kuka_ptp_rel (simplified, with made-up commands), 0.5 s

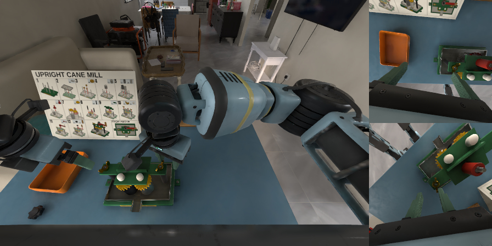R joints 111 7 -83 109 89 -96 -52, 354 46 159, 0 1 -100, 43 90 1, 39. L joints 116 80 -81 143 91 -91 53, 342 311 185, 16 -2 -99, -18 -98 -1, 110. Torso joints 429. Base. Head 0 48. Camera 181 0 517, 67 0 -74, 0 -100 0

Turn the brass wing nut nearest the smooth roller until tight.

R: PTP_REL {A1 0.25, A2 -3.06, A3 -0.18, A4 4.92, A5 0.63, A6 0.02, A7 8.03}
R: GRIP(38.0)
L: PTP_REL {A1 0.22, A2 0.03, A3 0.19, A4 -0.09, A5 0.25, A6 -0.14, A7 -0.11}
SET_torso({t1 -1.2})
